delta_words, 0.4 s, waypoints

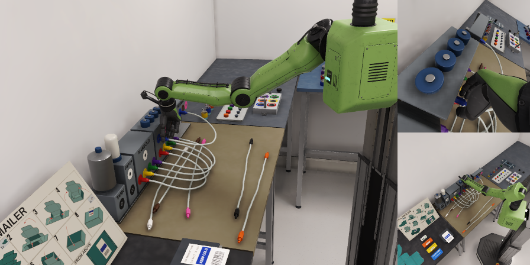R -174 742 1508, -20 92 -33, 32 38 87, 26, tips 15 26 124, 23 67 125, 6 68 125, -10 40 66. Base. Camera 1720, -3 43 90, 100 6 0

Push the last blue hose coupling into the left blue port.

R right 0 close 16t500508500i500491500m500491500r500500499 B500500500
